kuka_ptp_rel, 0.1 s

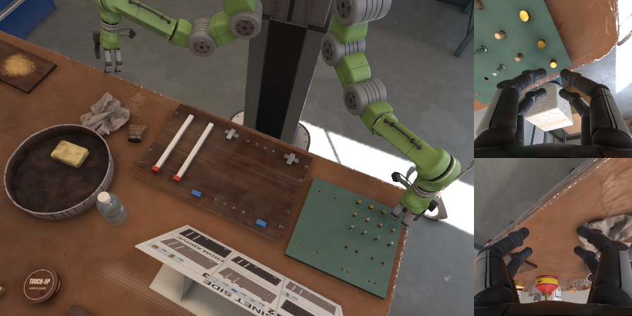R joints 78 -27 70 77 58 -130 -74, 216 -594 95, 24 -24 -94, 68 73 -1, 72, tips 18 -44 146, 18 44 146, -18 44 146, -18 -44 146. L joints 38 -3 64 50 42 -127 -30, 467 510 68, 10 14 -99, -80 60 0, 20, tips 18 18 147, 18 -18 147, -18 -19 147, -18 18 146. Torso joints 650. Base. Camera 983 112 1064, -48 -12 -87, -30 95 3

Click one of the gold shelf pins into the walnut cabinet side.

R: GRIP(72.7)
L: PTP_REL {A1 0.08, A2 0.01, A3 -1.27, A4 0.30, A5 -0.92, A6 1.53, A7 -0.99}
L: GRIP(20.5)
